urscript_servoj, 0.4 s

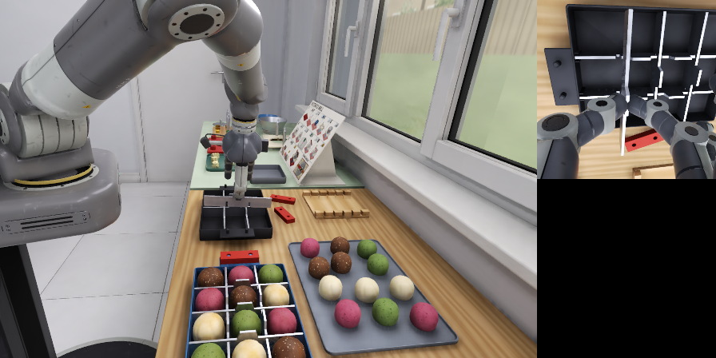R joints 61 60 84 131 -84 70 -29, 452 78 114, 0 14 -99, 31 94 13, 0, tips 0 -11 175, 30 95 176, 0 9 177, -30 94 176. Torso joints 681. Base. Camera 182 -659 462, 40 84 -37, 91 -42 5
servoj([1.0644, 1.0398, 1.4737, 2.2817, -1.4721, 1.2228, -0.5043])
rq_move(255)
set_thumb([0.000, -0.011, 0.175])
set_index([0.030, 0.095, 0.176])
set_middle([0.000, 0.009, 0.177])
set_ring([-0.030, 0.094, 0.176])
set_torso([0.681])
set_base([0.000, 0.000, 0.0000])

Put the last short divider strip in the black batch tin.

servoj([1.0498, 1.0602, 1.4375, 2.3007, -1.5093, 1.2107, -0.5073])
set_thumb([0.000, 0.016, 0.160])
set_index([0.030, 0.094, 0.176])
set_middle([0.000, -0.032, 0.149])
